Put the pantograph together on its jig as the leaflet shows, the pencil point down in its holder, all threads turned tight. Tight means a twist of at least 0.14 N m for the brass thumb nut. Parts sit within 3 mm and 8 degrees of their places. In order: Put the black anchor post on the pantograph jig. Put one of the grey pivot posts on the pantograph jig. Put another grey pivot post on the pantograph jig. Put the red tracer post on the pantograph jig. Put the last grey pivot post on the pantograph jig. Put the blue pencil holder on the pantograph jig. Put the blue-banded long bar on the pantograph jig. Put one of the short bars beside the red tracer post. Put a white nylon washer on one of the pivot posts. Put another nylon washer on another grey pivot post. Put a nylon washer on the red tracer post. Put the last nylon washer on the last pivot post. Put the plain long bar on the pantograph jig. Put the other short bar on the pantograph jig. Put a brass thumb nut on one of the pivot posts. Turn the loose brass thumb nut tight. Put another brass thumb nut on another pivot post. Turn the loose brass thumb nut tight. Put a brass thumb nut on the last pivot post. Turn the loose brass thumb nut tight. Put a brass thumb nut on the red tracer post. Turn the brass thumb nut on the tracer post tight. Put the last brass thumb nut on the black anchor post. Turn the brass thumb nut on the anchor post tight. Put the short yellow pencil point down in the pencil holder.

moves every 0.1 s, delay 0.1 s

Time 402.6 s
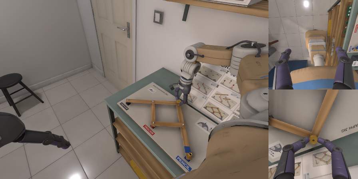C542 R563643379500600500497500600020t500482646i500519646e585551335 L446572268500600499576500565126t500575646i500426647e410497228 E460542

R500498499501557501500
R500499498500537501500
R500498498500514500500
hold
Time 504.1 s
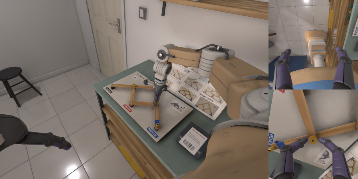C542 R531644378500600500535500594031t500476645i500524646e565557342 L446574268500600499576500565126t500575646i500426647e410498228 E460542

R500498498500441500500
R500498498500440500500
R500498498500439500500
R500498498500439500500e496492502
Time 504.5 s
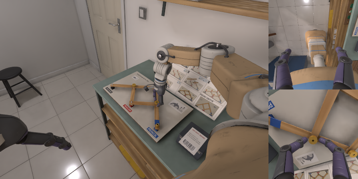C542 R531644378500600500454500589032t500476645i500524646e565554342 L446574268500600499576500565126t500575646i500426647e410498228 E460542

R500498498500439500500
R500498498500439500500
R500498498500440500500
R500498498500438500500
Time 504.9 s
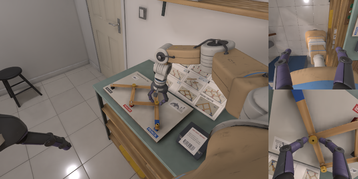C542 R531644378500600500402500522032t500475645i500524646e564551343 L446574268500600499576500565126t500575646i500426647e410498228 E460542

R500498498500438500500
R500498498500439500500e494491502
R499497498501439500500
R500497498501439500500
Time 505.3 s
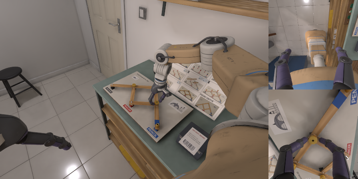C542 R531644378500600500422500437032t500475645i500524646e563548343 L446574268500600499576500565126t500575646i500426647e410498228 E460542

R501498498500440500500
R500499498500440500500
R500498499500439500500
R500498499500438500500
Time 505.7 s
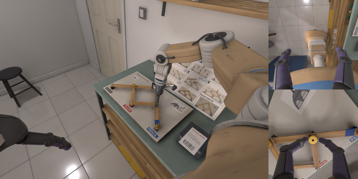C542 R531644378500600500498500400032t500475645i500524646e563546344 L446574268500600499576500565126t500575646i500426647e410498228 E460542

R500498499500439500500
R500498498501439500500
R500498498501440500500
R500498498500438500500e496499500
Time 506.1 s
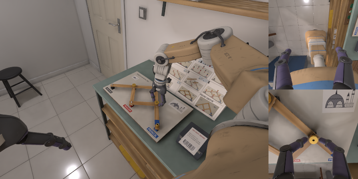C542 R531644378500600500576500435032t500475645i500524646e562543344 L446574268500600499576500565126t500575646i500426647e410498228 E460542

R501498498500439500500e499503500
R501498499500443500500t500504500i500496500
R500498499500464500500
R499498499500486500500i500496500
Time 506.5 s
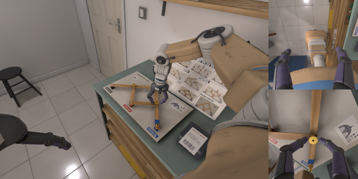C542 R531644378500600500599500511028t500478645i500523646e561542344 L446573268500600499576500565126t500575646i500426647e410497228 E460542

Rt500504500i500496500
Rt500499500i500499500
Rt500502499i500495498
Rt500505498i500491497
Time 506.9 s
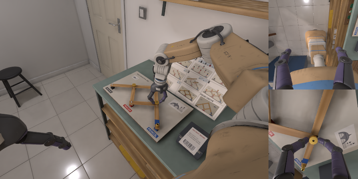C542 R531644378500600500599500517023t500480645i500519646e561542344 L446573268500600499576500565126t500575646i500426647e410498228 E460542

R500498498
R500498498500504500500
R500498498500524500500t500505499i500492498
R500498498501547500500
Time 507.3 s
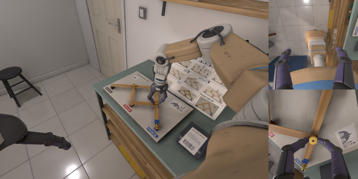C542 R531644378500600499600500504021t500481645i500518646e561543344 L446573268500600499576500565126t500575646i500426647e410498228 E460542

R500498498501559500500
R500498498500561500500
R500498498500561500500
R500498498500561500500
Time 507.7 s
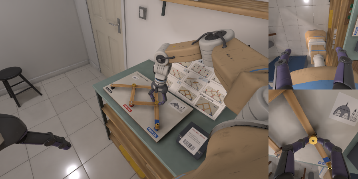C542 R531644378500600500568500427020t500481645i500518646e563546344 L446573268500600499576500565126t500575646i500426647e410498228 E460542

R500498498500561500500
R500498498500561500500
R499498498500561500500
R499498498500561500500
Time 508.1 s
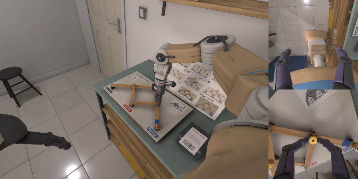C542 R531644378500600500486500401020t500481645i500518646e564550343 L446573268500600499576500565126t500575646i500426647e410498228 E460542

R500499498500561500500
R500499498500562500500
R500498498500561500500e497504500
R500498498500561500500
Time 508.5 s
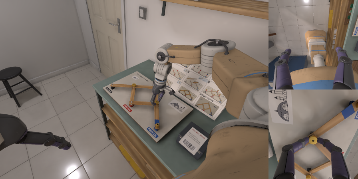C542 R531644378500600500415500447020t500481645i500518646e564552343 L446573268500600499576500565126t500575646i500426647e410498228 E460542

R499498498500561500500
R500499498500560500500t500506498i500491497
R500498498500561500500
R500498499500561500500e496504500
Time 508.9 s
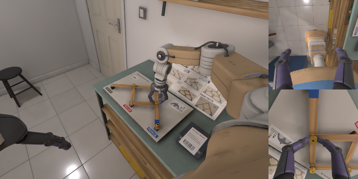C542 R531644378500600500405500532020t500481645i500518646e565555342 L446573268500600499576500565126t500575646i500426647e410498228 E460542

R500498498500561500500e496501501
R500498498501560500500
R500498498501561500500e499500500
R500498498500561500500
